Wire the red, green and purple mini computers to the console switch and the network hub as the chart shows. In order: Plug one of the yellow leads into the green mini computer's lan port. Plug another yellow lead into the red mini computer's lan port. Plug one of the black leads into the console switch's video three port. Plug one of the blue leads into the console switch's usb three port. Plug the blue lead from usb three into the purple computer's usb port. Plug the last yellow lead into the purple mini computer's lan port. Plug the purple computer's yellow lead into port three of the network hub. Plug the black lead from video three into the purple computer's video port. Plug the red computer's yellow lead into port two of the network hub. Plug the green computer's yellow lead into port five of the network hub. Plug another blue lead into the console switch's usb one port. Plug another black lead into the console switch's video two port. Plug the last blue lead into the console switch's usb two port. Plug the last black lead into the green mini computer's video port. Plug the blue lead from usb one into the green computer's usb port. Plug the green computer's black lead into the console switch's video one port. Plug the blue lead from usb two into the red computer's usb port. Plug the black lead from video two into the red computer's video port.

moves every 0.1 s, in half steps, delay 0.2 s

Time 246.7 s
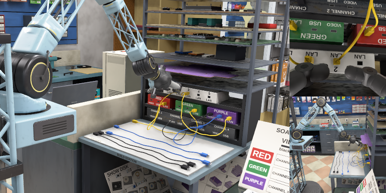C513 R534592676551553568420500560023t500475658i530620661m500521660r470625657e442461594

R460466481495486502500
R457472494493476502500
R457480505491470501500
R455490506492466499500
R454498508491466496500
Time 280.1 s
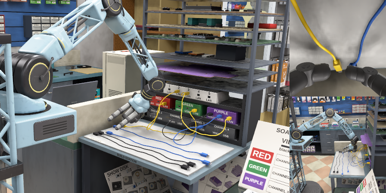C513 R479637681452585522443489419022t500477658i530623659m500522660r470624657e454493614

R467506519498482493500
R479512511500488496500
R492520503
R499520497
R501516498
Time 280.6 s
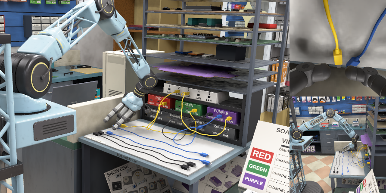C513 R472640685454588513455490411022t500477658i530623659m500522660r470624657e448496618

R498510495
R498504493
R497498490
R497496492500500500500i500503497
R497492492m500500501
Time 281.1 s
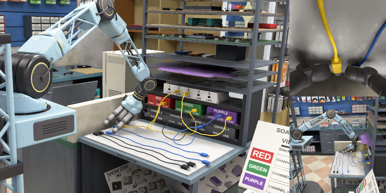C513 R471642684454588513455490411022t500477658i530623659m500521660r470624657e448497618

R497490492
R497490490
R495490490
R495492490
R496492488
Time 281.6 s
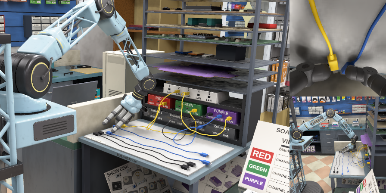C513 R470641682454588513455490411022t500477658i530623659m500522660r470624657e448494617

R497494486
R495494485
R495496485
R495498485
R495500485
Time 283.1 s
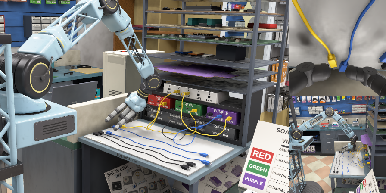C513 R477636677451586517449488415022t500477658i530623659m500522660r470624657e455492613

hold
hold
hold
R497506503500492500500
R492512503500484500500
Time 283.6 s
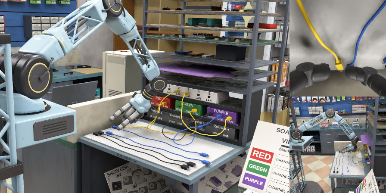C513 R481637677450584519447487416022t500477658i530623659m500522660r470624657e457493612

R490516505500480500500
R490516505500482500500
R490516503
R489520502500496500500
R489516502
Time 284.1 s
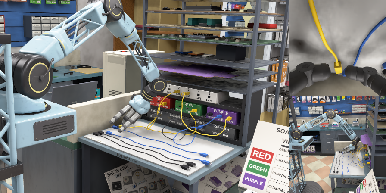C513 R479640678447584512458487410022t500477658i530623659m500522660r470624657e457498615

R488510504
R488504504
R490502503
hold
R498500499
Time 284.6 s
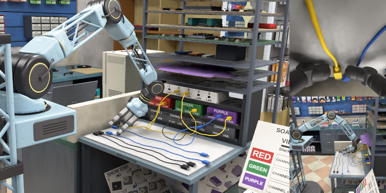C513 R476643679447584512459487410022t500477658i530623659m500522660r470624657e456499616

R498500499t500501500i500502498m500498500
Rt500505500m500495500
Rm500495500
Rm500494500
R500500500t500504500m500494500
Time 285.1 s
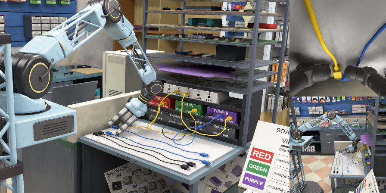C513 R475643679447584512459487410017t500479658i530622659m500519661r470624657e456499616

Rm500494500
Rt500499500m500498499
Rt500501499i500499500m500496498r500496504
Rt500502498i500498502m500495497r500494505
Ri500497502r500493506
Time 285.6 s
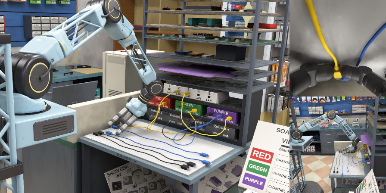C513 R475643679447584512459487410010t500481658i530622659m500515661r470624657e456499616

Ri500498501r500494504
Rt500502499i500498501r500494505
Rr500494505
R500498500t500504498m500494497r500496503
R497488497t500509495i500502498m500486492r500499501
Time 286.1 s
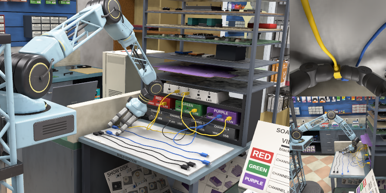C513 R475643679447584512459487410009t500481658i530615665m500514660r470616664e455499617

R493476491t500514492i500501499m500478486r500499500
R483468478501502496500t500517490i500499500m500474482r500496503
R475468465503504493500i500499501
R468468454502508484500i500499501m500474483r500492505
R470472444503512475500r500496503
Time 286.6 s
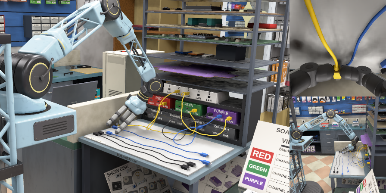C513 R473639677448585512458488410007t500482658i530610669m500513660r470612667e454494615

R470472437503512469500i500499500r500497502
R476470435501514468500m500474482r500497501
R486466437502514467500r500500499
R495462436504514467500i500496502r500499500
R505454438504514467500i500493504r500495502
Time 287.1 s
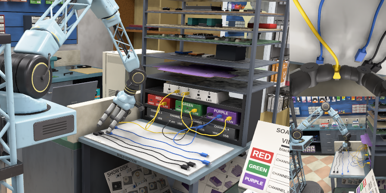C513 R466631661472594521447503415007t500482658i530607670m500513660r470604673e437468603

R515450439504516467500
R526446443504516467500i500494503r500493503
R535442447504514467500r500494503e467442436
R548440452504514467500e476448435
R558440456506516468500i500497501e486454435
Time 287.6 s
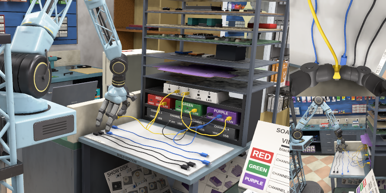C513 R470619645503596527440523424007t500482658i530600674m500513660r470598674e427450586

R566444461507516471500e503462437
R573446466506516472500i500497501e519470439
R579450472508516473500e527478446
R584454476509516471500e527484457
R594452484511518470500
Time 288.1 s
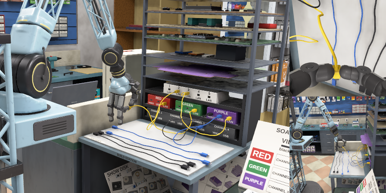C513 R487603635531590530439543434007t500482658i530595676m500513660r470595676e429440569

R599452487513518473500
R595460491513518473500
R595464498513518473500
R595470502513518473500
R597474505513520473500
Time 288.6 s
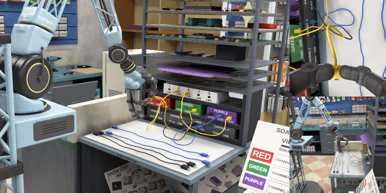C513 R511592631556576532443564448007t500482658i530595676m500513660r470595676e437440563

R593480510513520471500
R586484511515520472500
R569492511513518477500
R550496508509514482500
R527498508506508490500
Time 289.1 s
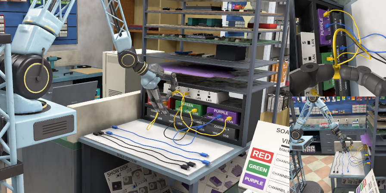C513 R535585633577557528452581466007t500482658i530595676m500513660r470595677e446446570

hold
R500500500501502498500
hold
R500500500
hold
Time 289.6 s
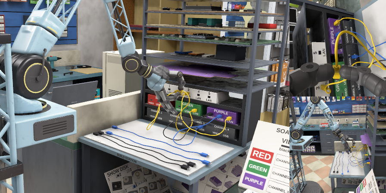C513 R540585634582551526456585471007t500482658i530595676m500513660r470595677e447449573

hold
hold
R508498507504506491500
R516496515508514484500
R522498521510520478500
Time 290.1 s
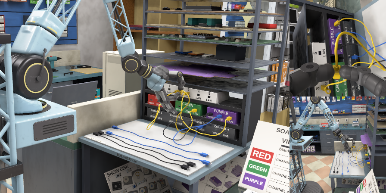C513 R541585634582551525456585472007t500482658i530595676m500513660r470595677e447449575

R524498522512522475500
R527502525513522473500
R528508528513522473500
R529514530513522473500
R527518530513522473500
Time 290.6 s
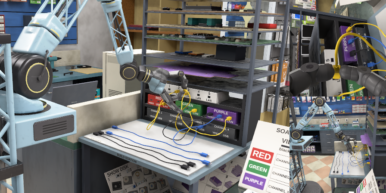C513 R547584639594531514471595487007t500483658i530595676m500513660r470595677e450462590

R527522530512522475500
R527528530511520476500
R525532524509514482500
R526536516
R532532510501502496500
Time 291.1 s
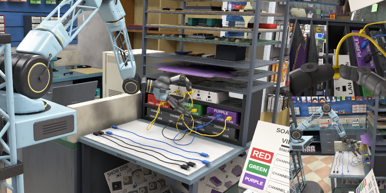C513 R555589646600510498491600502007t500483658i530595676m500513660r470595677e453482607

R539526504
R544516502
R547506501
R542496501
R535496503
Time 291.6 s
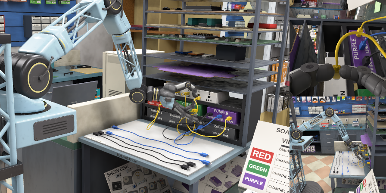C513 R564596648600507496493600503007t500483658i530595676m500513660r470595676e459490610

R521496502
hold
hold
hold
hold
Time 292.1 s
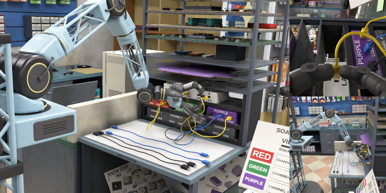C513 R570595649600507496493600503007t500483658i530595676m500513660r470595676e460491609

R503500503500498500500
R506500507499498502500
R510500508
R510500508
R508500507502500501500
R504500506
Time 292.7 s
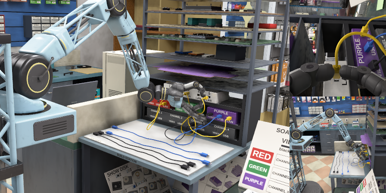C513 R571595650600508497492600502007t500483658i530596676m500513660r470595676e461491609

R505498504
R505500504
R504500506
R504500506
hold
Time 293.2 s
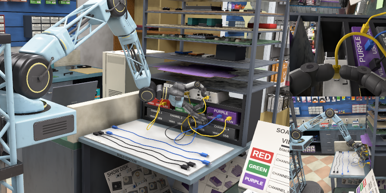C513 R573595651600509497491600503007t500483658i530596676m500513660r470595676e461492609

hold
R502500501
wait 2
R505500504500494500500
R505500508500488500500
R506500511499482502500
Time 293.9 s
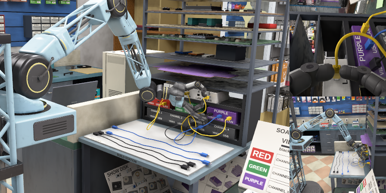C513 R573595652600509499491600502007t500483658i530596676m500513660r470595676e462491609

R508502514499476502500
R508502514499472504500
R510500514499472504500
R511500515499478504500
R513502518499484502500
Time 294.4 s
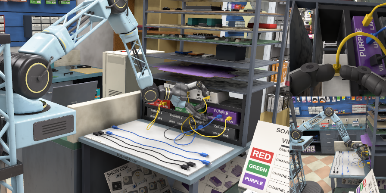C513 R574595653598511518488599499007t500483657i530596676m500513660r470595677e463487605

R514502520
R515502523
hold
R514500518
hold
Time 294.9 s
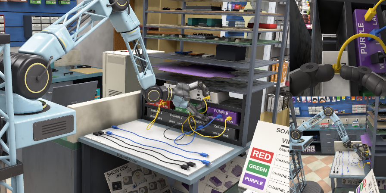C513 R575595655596512524488599498008t500483657i530596676m500513659r470595677e464486604

hold
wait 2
R513500518500504500500
R513500516500508500500
R515500516503510503500
R513498511506508507500
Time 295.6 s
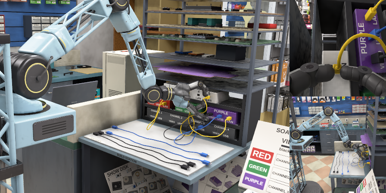C513 R575595655597512523488599498008t500483656i530596676m500514659r470595677e464487605

R512496509507500509500
R512496507506490507500
R512496507501486503500
R510498506497486497500
R510500508491492490500e509514505
